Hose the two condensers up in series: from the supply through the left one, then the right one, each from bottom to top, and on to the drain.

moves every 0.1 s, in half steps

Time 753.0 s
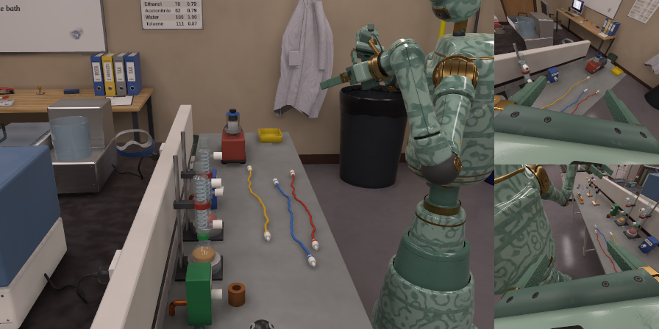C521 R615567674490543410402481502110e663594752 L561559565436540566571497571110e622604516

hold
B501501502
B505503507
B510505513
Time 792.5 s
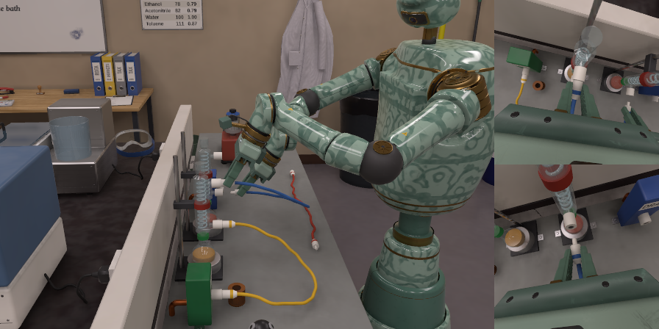C521 R493643562440580498495500600016e550590631 L487613512450587498496500600016e569583469

L505500502
hold
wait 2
R495498498 L507500501500500500529
R486496498 L507498501
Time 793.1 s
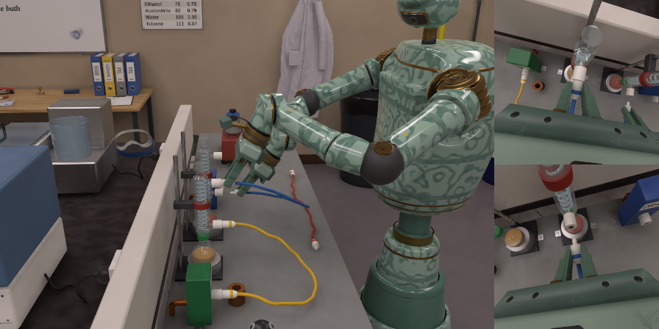C521 R493643562441580498495500600016e550589630 L487613512450587498496500600019e570583469

R484496498 L507494501
R484498498499498503500 L507490501
R484498498 L513476501
R487498499 L522460501
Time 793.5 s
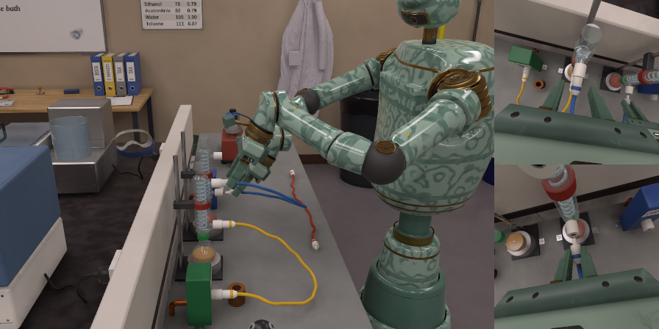C521 R489642561440580497495500600016e550589629 L489611513450587498496500600045e570582468

R491498500 L529448502
R489498500 L531446501
R485498500 L527456501
R482498499 L518468501
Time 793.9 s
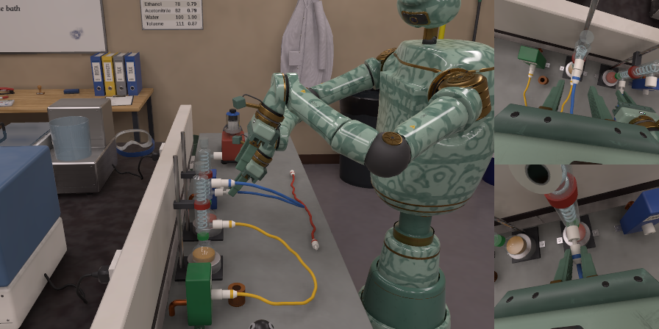C521 R486642561440580497494500600016e550588627 L495600513450586498496500600045e571576465

R478500499 L509482500
R471500500500500500500
R469500499
R464502498
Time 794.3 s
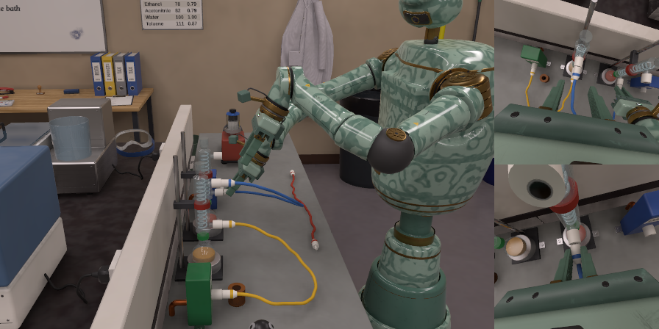C521 R485642561442581497495500600016e550587625 L498598513450586498496500600045e571575464

hold
hold
R483500501
R494500501
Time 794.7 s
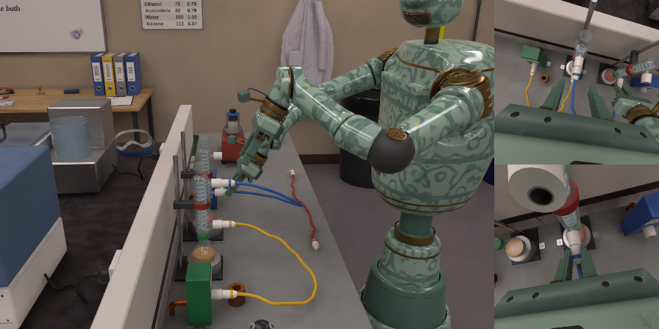C521 R484642561441581497495499600016e550587625 L497598513450587498496500600045e571575464

R502500499
R506500499
R508500499
hold
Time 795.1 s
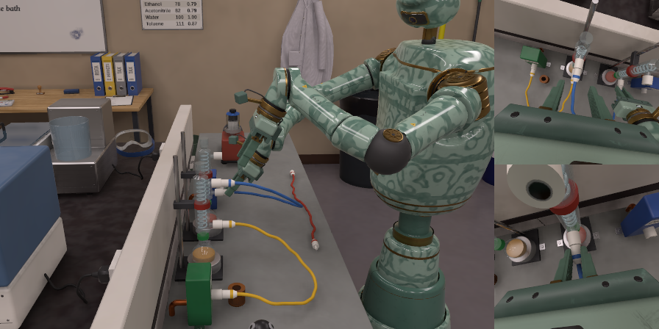C521 R484642561440580497495500600016e550588627 L496598513450587498495500600045e571575464

hold
hold
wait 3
L505496502
hold
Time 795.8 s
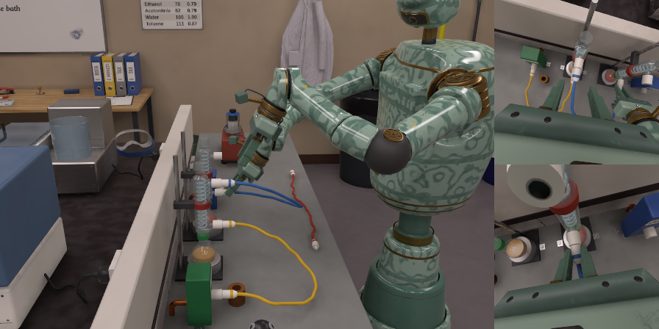C521 R484642561439579497495500600016e550588627 L496598513450587498496500600045e571575464

hold
hold
R509498500499500498529 L517506508500492500500
R511498500 L530514517500482500500
R509494500 L542520525500476500500
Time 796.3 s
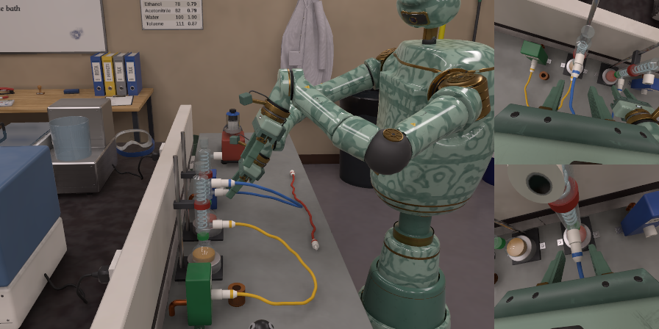C521 R485642561440580497494500600045e550588627 L500600515450587494489500599045e571575464

R507490501 L549528531502470499500
R516474502 L554534533502468499500
R531460506500502500500 L559534533499468498500
R546458530500514500500 L564532535499466498500
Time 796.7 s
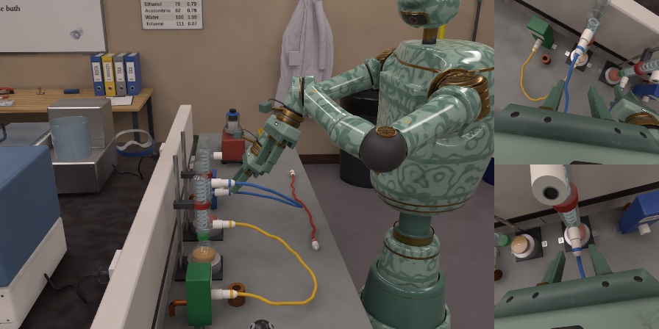C521 R489637561440580497495500600045e549587630 L511607521453587484467500594045e569574467

R554464557499526498500 L565534539500466500500
R555474578498534496500 L566536540500466500500
R554484592498536496500e504500562 L568536540502466499500
R552492597499538498500e507498565 L568536540502466499500
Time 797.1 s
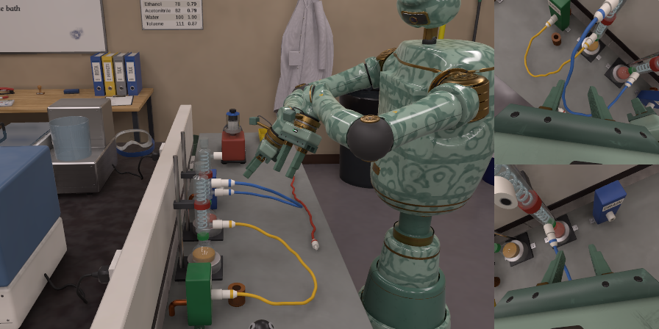C521 R499631574441581507514501599045e549587642 L523614528457587474447500585045e563570473

R550498596499538498500e508498562 L568538540501466497500
R546504593498538496500 L566540540501466497500
R543508590498538496500 L564540539499466498500
R541510587498538496500 L559540535500466500500e475492566
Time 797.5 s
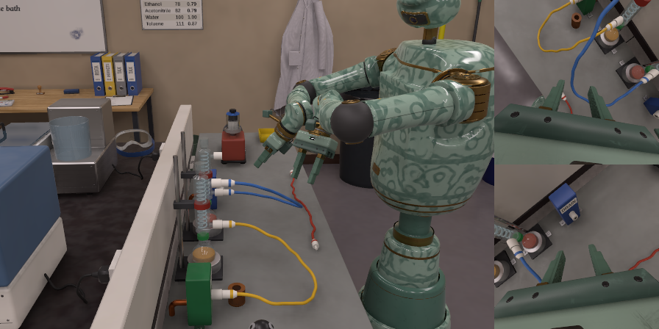C521 R511631597447582522543503590045e552586656 L539623538467587463426500567045e556564486

R540514585498536496500 L554542533502466499500
R537520582499536498500 L549546531502466499500
R535524579498538496500 L541548528502468499500
R536528576498538496500 L533550525502468499500
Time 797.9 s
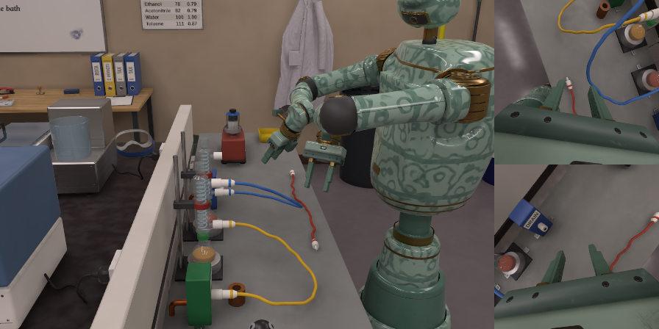C521 R518635614457584534566504575045e555585666 L550633544477587456411499546045e552566499

R536530576500538496500 L527550521501466497500
R537532578498538496500 L521552517501466497500
R537532578498536496500 L515554513500468500500e505544522
R540534579498536496500 L509556509501468502500
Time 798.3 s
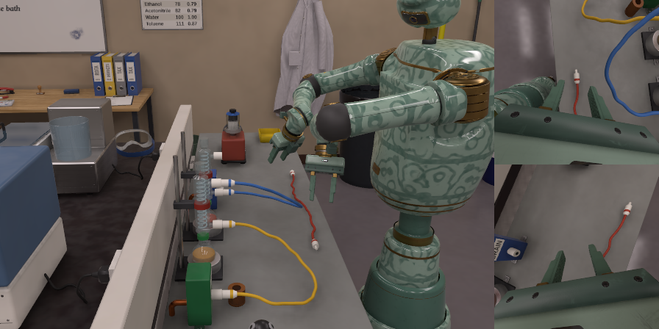C521 R525641629468585542582503557045e561584676 L554643548488587452403500525045e552573507

R543536582499536498500 L502558505500470500500
R545538585499536498500 L498556501502474499500
R545538587498536496500 L497550497502476499500
R545536587498534496500 L496540495501482502500
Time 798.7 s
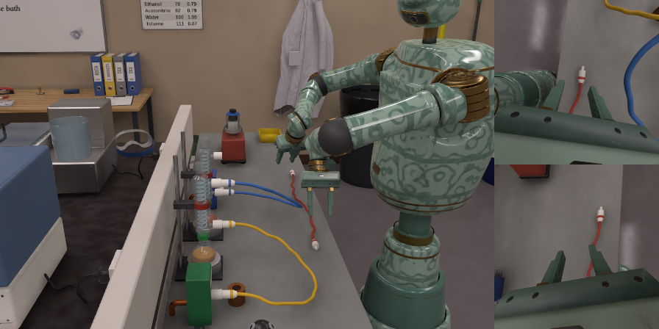C521 R535650649484586548595502530045e570585688 L554657549500587451400500501045e554582508

R547536586499532498500 L498530495501490502500
R543534577499528498500 L500516496
R536532565499524498500 L501504497500498500500
R523528547499518498500
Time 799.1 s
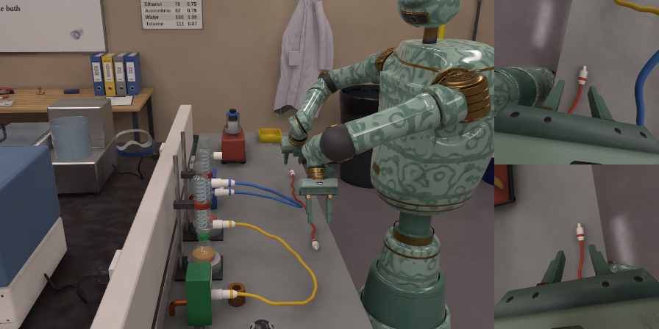C521 R543657664494587549599501511045e581584697 L554661548501587451400500496045e555585508

R514522531499510498500
R508512514500504500500
hold
R502500499
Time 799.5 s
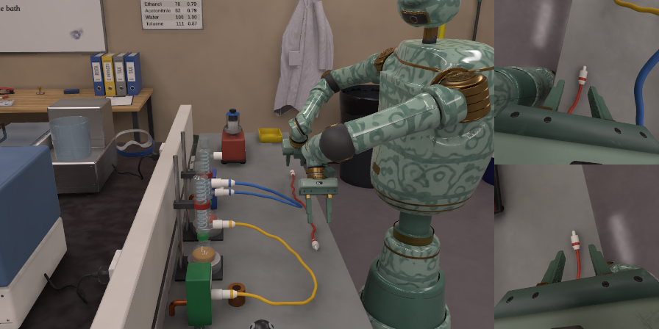C521 R546661670498587549600500504045e583584698 L554661548502587451400500496045e555585508

hold
hold
R500498500
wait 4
L500500500
L497500499
hold
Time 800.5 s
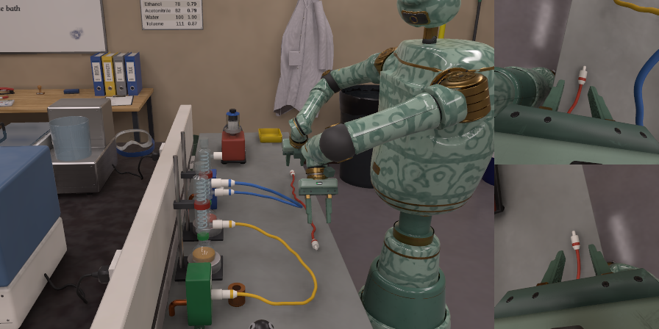C521 R546661670498587549600500504045e583584698 L553661548502587451400500496045e555585508

L500500500
hold
hold
R498520510500502500492 L501520488500502500524
R496540521 L502540475
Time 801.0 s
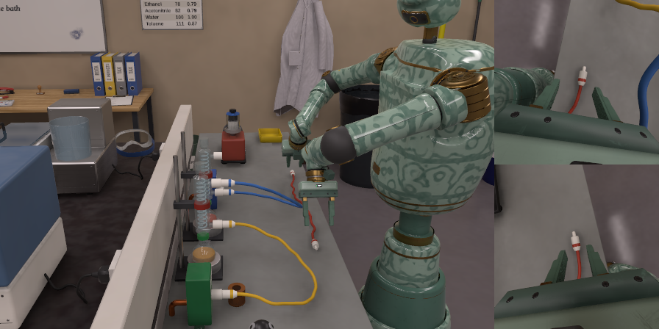C521 R546665672499587549600500503037e583585698 L553664546501587451400500497069e556586508

R496550526 L502550471e520542476
R496546526500500500500 L501548473
R501538522 L503540477
R502526514 L501528482
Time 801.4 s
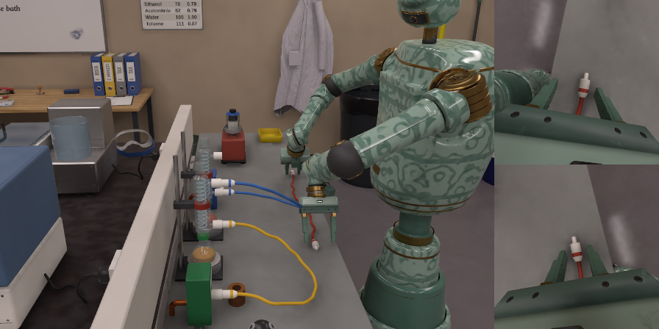C521 R545674677499587550600500503037e584588697 L554674541501587451400500497069e560594503

R501512508
L501502497
hold
hold
hold
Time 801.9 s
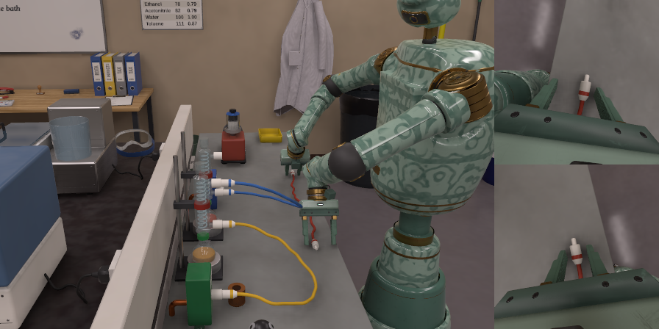C521 R545675677499587549600500503037e585589697 L554675540501587451400500497069e560595502

R500500500500500500463 L500500500500500500460
L500500500500500500460
L501500502500500500460
L501498502500500500471
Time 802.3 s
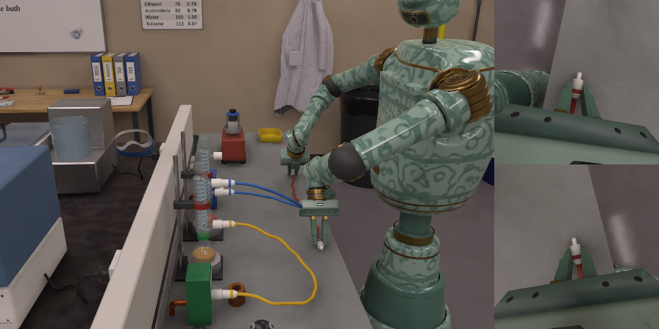C521 R545675677499587549600500503016e585589697 L554675540501587451400500497017e560595503

hold
hold
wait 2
R500482500 L500482500500502500500
R499452498500498500500 L500452500500504500500
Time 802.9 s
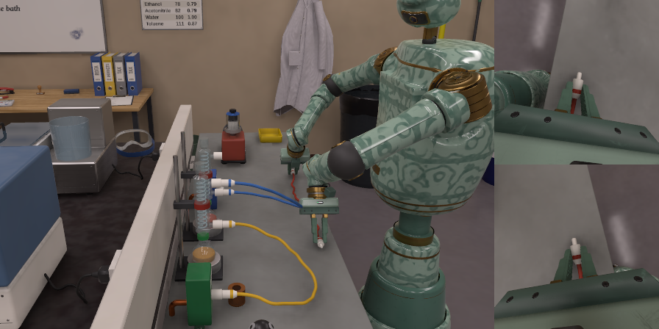C521 R545674677499587549600500503016e585588698 L554674540501587451400500497016e560594502

R496426495500490500500 L498422501500510500500
R491414491500478500500 L499402503499520498500
R484414483500470500500 L496392506499528498500
R476422476502466499500 L492392512499534498500e479424498
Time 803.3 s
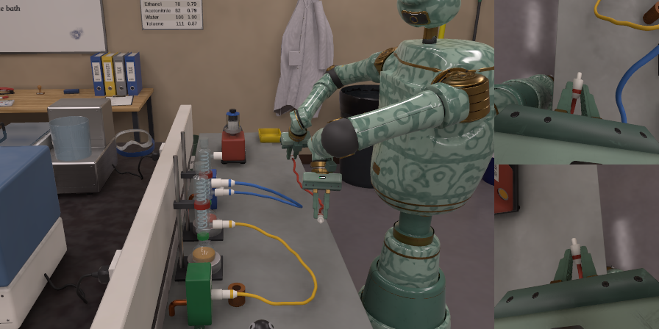C521 R542654674489587548598500521016e587580702 L553651541493587452401500515016e555579500

R467434466502462499500 L487400515499536498500e485432500
R463444457500462500500 L481412517498536501500e488440503
R460452450500462500500 L473426519498536501500
R458460444500462500500 L468438521500538500500
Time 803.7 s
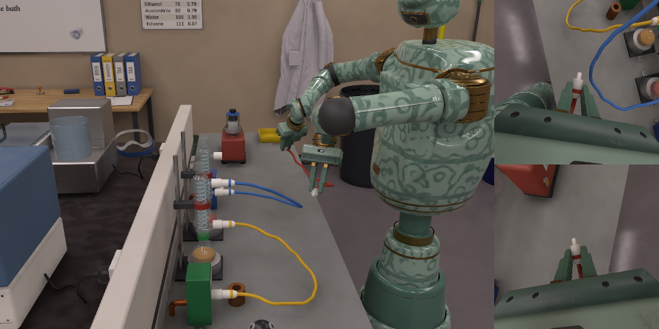C521 R535644666478587545589500545016e584578701 L549635545481587454407500538016e552567500

R454468442500462500500 L462450519500538500500
R453476438499462498500 L456462520500536500500
R452484436498462501500 L450470520500536500500
R451492434498462501500 L445478520500538500500
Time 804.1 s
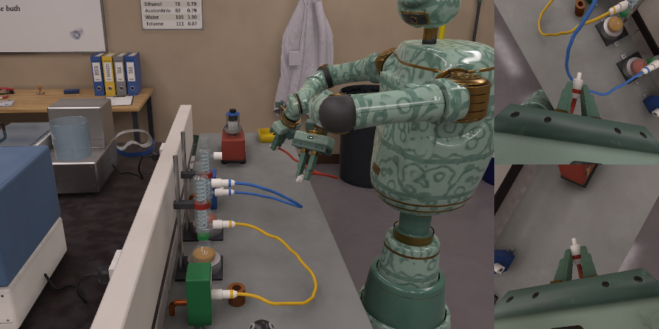C521 R524638652465587535571500571016e577579696 L538625550469587462424501565016e552565499

R451498430500462500500 L442484522501538502500e508542488
R450504428500462500500 L439486521501538502500e510552489
R452512427498462501500 L436488518501538502500
R453520429498462501500 L432490519501538502500
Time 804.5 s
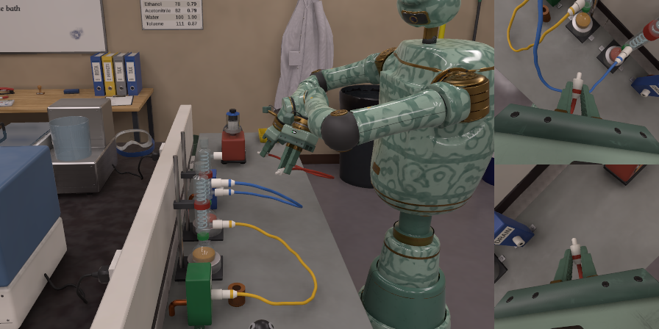C521 R513640636457587524548499588016e570582688 L524622554460587473445501584016e554574497

R453528429498462501500 L430488520501538502500
R455538428498460501500 L429486518501538502500
R455546428498460501500 L429482518501538502500
R454554431500462500500 L429476518501538502500
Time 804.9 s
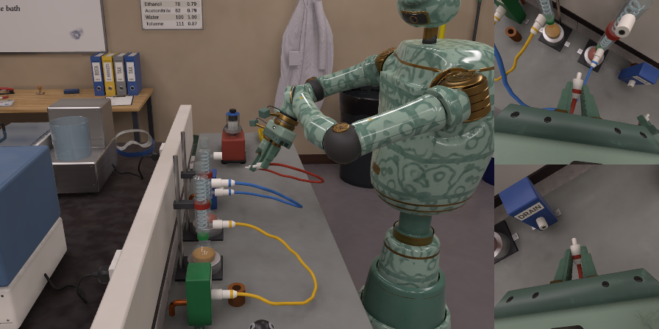C521 R502648620451587510520500598016e564588679 L509619558454587485471501596016e556582498

R454560437500464500500 L432472519501536502500
R458562446498468501500 L437472517501532502500
R465552461498474501500 L448476512503526501500
R470538476498482501500 L459486507503518501500
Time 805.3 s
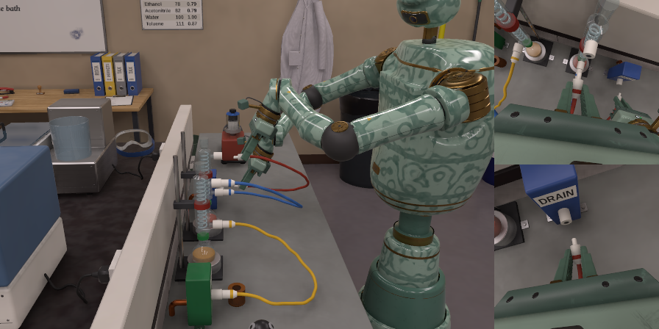C521 R493660610450587499498500600016e560593668 L496614561451587496493501600016e555581500

R480522489500490500500 L474494505501510502500
R492510497500496500500
hold
L502498499
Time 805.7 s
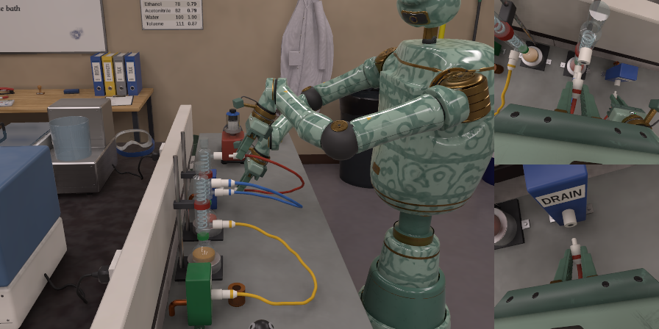C521 R491662609450587498495500600016e560594666 L493613562451587497495501600016e555581501

hold
hold
hold
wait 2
L495498502
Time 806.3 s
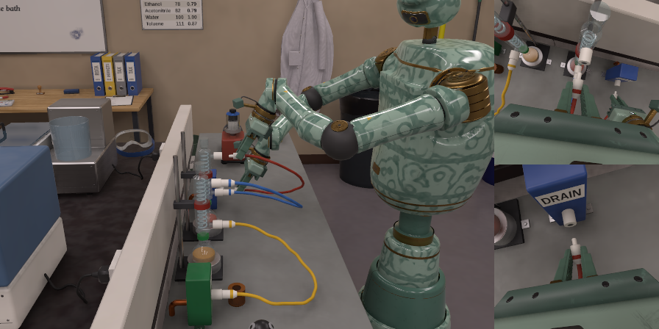C521 R491662609450587498495500600016e560594666 L493613562451587497495501600016e555581501

L489500505500502500500
R500498500 L487500506
L486498504500502500500
L487498501
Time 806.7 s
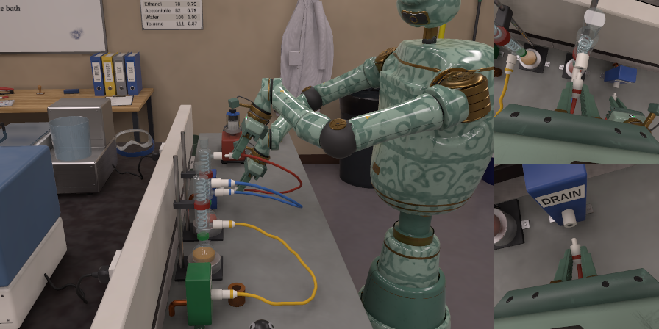C521 R491662609450587498495500600016e560594666 L490613562451587498497501600016e554581503

L489498500
L489498500
L488498499
L486498498
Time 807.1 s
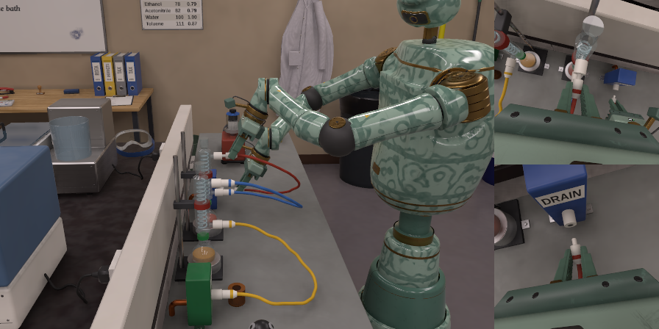C521 R491662609450587498495500600016e560594666 L488613562451587498497501600016e554580504

L484500498
L478500499501500502500
L471500500
L469500499
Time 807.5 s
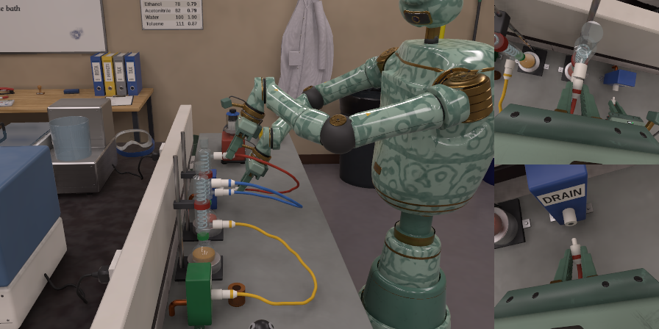C521 R492662609450587498495500600016e560594666 L486613562452588498497500600016e554579506

L466500498
L471500498
L473500499
L482500499
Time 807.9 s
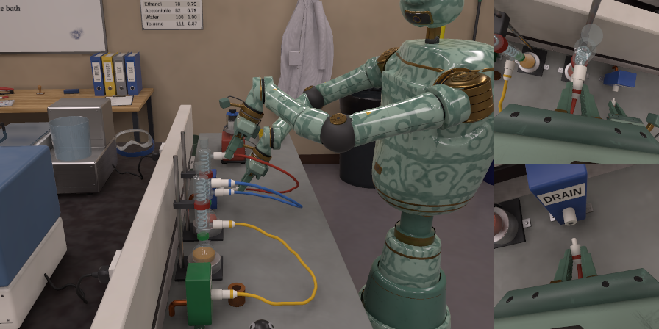C521 R492661609450586498495500600016e560594666 L485613562453588498496501600016e554579507

L493500499
L500500500
L505500502
L507500501
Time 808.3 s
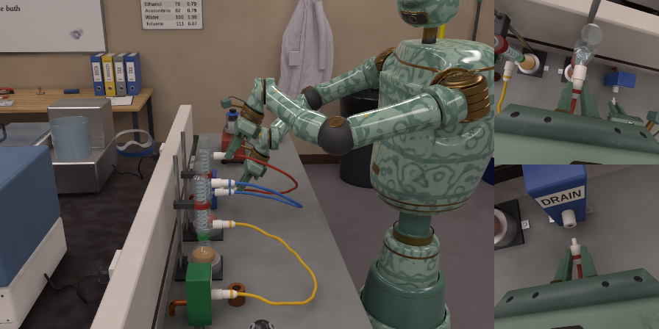C521 R491662609450587498495500600016e560594666 L485613562450587498497501600016e554580505

hold
hold
hold
hold
R495496498 L507498501499500498540
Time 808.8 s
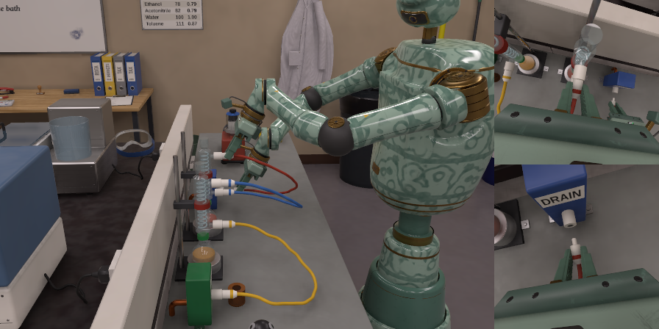C521 R491662609450587498495500600016e560594666 L485614562450587498497500600021e554580505

R486494498499498503500 L510496502499500498540
R481494497 L507494501500500500540
R482496499 L504492500500500500540e500504500
R487498499 L513478499500500500540
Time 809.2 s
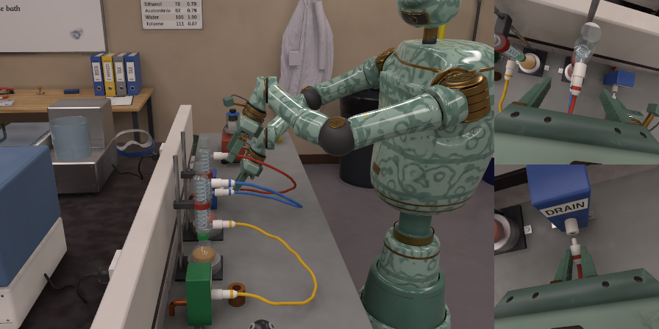C521 R487662609449586497494500600016e559594664 L487612562450587498497501600101e554580505

R488500499 L522462501500500500518
R488498499 L529448500500500500500
R488498499 L531446501
R486498498 L531446501
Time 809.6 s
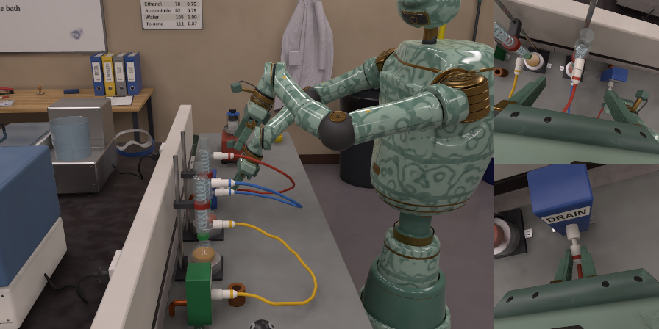C521 R484661608449586497495500600016e558594663 L493601563450587498497501600110e553576503

R482498499 L531446501
R478500499 L529448502
R471500498501498502500 L527450501
R469500499 L520460500
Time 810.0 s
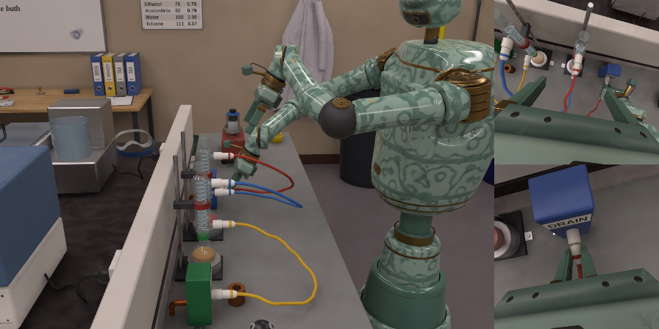C521 R482661608451587497494500600016e557593660 L500590563450586498497501600110e552568501

R466502498 L511474500
L502488499
hold
R484500498
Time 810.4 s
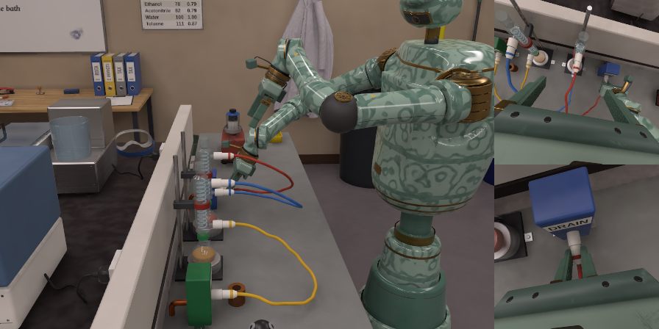C521 R482661608451587498494499600016e556593659 L502587563450587498497501600110e552565500

R494500501
R502500499
R506500499
R507500497
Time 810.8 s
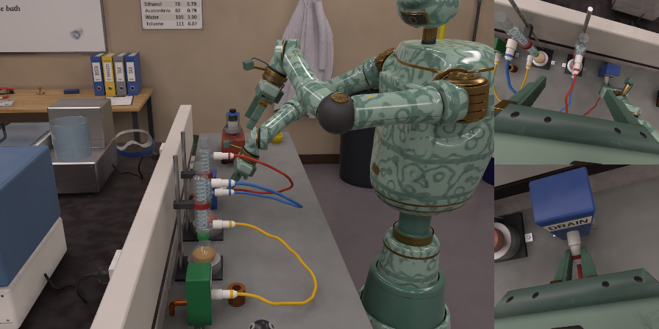C521 R482661608449586497494500600016e557594661 L501588563451587498497501600110e552565500

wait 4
R508500499
hold
L504496500
hold
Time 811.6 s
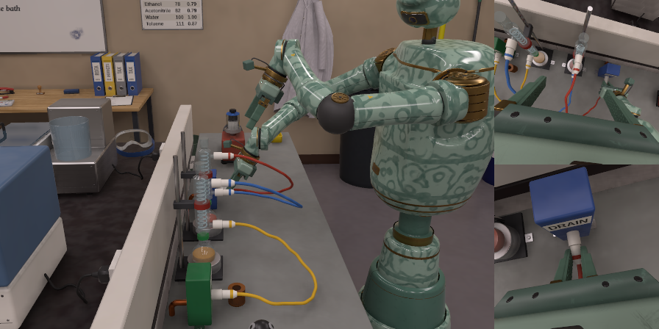C521 R482661608449586497494500600016e557594661 L501588563451587498497501600110e552565500

L504498500
hold
hold
R510498498499500498540
R511496500499500498540
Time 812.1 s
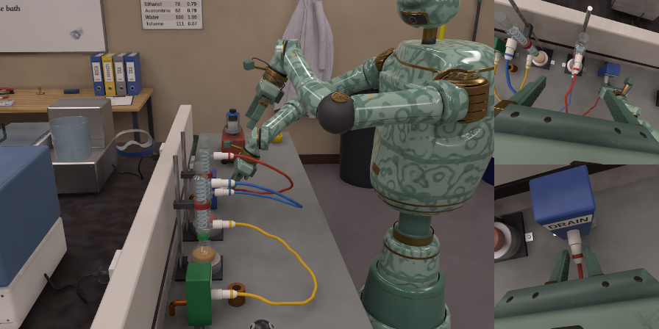C521 R482661608449586497494500600043e557594661 L501587563451587498497501600110e552565500

R509494500500500500540
R505490502500500500540
R514476502500500500540
R527454501500500500514
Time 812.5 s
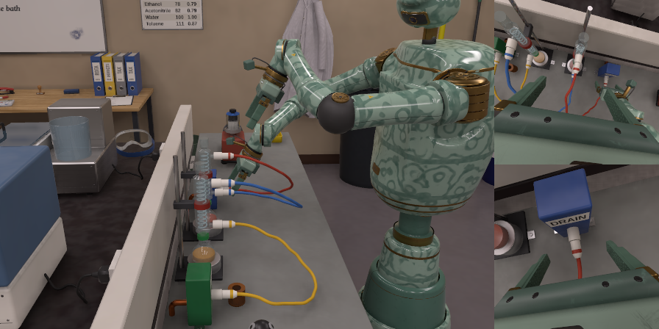C521 R485657608449586497494500600110e558593664 L501588563451587498497501600110e552565500

R539434500
R545422502
R543424503
R538436503
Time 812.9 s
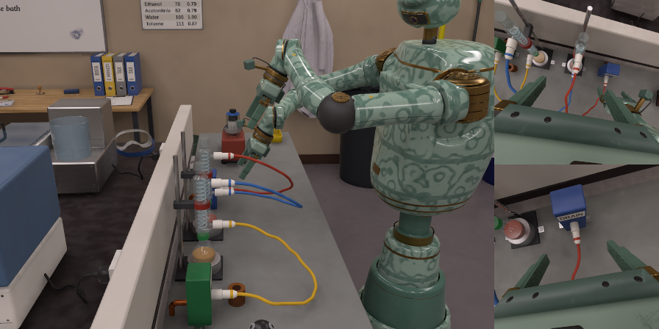C521 R494642609449586497494500600110e559587672 L501587563450587498497501600110e552565500

R531450501
R522466501
R511482500
hold
